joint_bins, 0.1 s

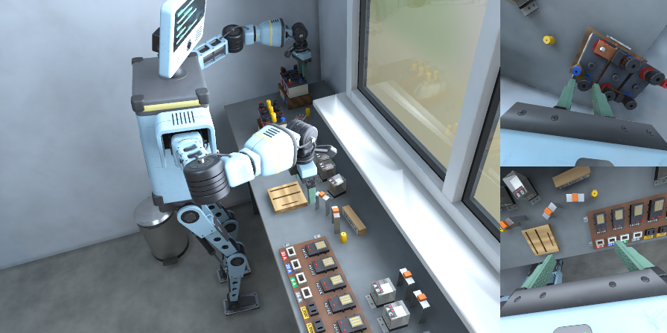R joints 1 109 8 119 106 -81 30, 332 -436 250, 0 1 -100, 0 -100 -1, 110. L joints 106 35 -111 46 -74 81 21, 604 401 172, 0 0 -100, -21 98 0, 31. Torso joints 512. Base. Camera 96 -1275 1113, 7 76 -65, 96 -22 -15

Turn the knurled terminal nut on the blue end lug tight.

128 128 128 128 128 128 128 255 128 128 127 128 129 128 171 72 128 128 128 128
